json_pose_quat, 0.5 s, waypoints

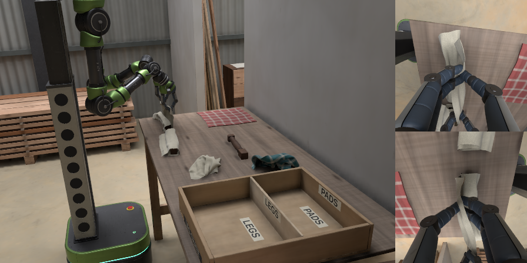R 424 -74 114, 5 0 -100, -100 0 -5, 0, tips 0 -7 146, 12 5 148, -12 3 148. L 415 68 127, 5 -2 -100, 100 0 5, 0, tips 0 7 146, 12 -3 148, -12 -1 147. Base. Camera 104 -1969 685, 23 91 -35, 97 -26 -4
{"right": {"position": [0.424, -0.074, 0.114], "rotation": [0.017, -0.708, 0.706, -0.017], "gripper": 0.000, "thumb": [0.000, -0.007, 0.146], "index": [0.012, 0.005, 0.148], "middle": [-0.012, 0.003, 0.148]}, "left": {"position": [0.415, 0.068, 0.127], "rotation": [0.027, 0.705, 0.708, 0.010], "gripper": 0.000, "thumb": [0.000, 0.007, 0.146], "index": [0.012, -0.003, 0.148], "middle": [-0.012, -0.001, 0.147]}, "base": [0.000, 0.000, 0.000]}

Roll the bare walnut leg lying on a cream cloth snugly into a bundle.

{"right": {"position": [0.423, -0.074, 0.119], "thumb": [0.000, 0.003, 0.142], "index": [0.012, -0.004, 0.144], "middle": [-0.012, -0.005, 0.144]}, "left": {"position": [0.413, 0.066, 0.135], "rotation": [0.018, 0.706, 0.708, 0.016], "thumb": [0.000, -0.002, 0.142], "index": [0.012, 0.005, 0.144], "middle": [-0.012, 0.005, 0.144]}}
